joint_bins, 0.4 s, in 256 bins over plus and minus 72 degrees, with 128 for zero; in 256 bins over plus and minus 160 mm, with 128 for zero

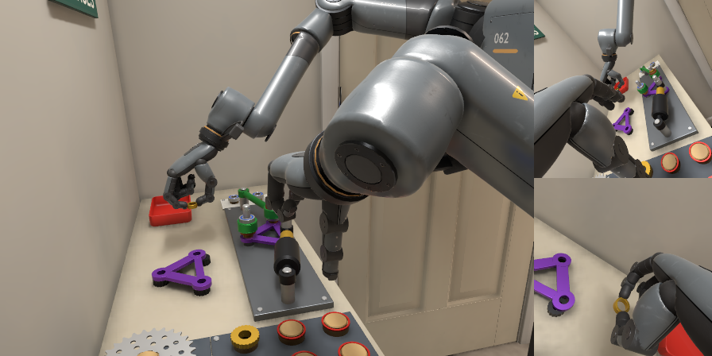R joints 97 60 -125 95 57 -20 82, 684 -196 88, -2 12 -99, 100 9 -1, 7, tips 17 30 107, 25 62 109, 6 44 68, -13 42 60. L joints 17 38 2 118 88 -85 -37, 518 166 189, 8 -33 -94, -25 91 -34, 96, tips 17 13 122, 29 -106 123, 6 -107 125, -13 -40 67. Torso joints 661. Base. Camera 602 582 395, -10 -95 -31, -99 12 -5

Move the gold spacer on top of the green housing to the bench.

104 119 140 112 108 130 137 0 128 130 128 128 126 127 128 128 126 128 128 126 128 128 128 127 128 128 128 255 128 128 128 128 128 128 128 128 128 128 128 128 128 128 128 128
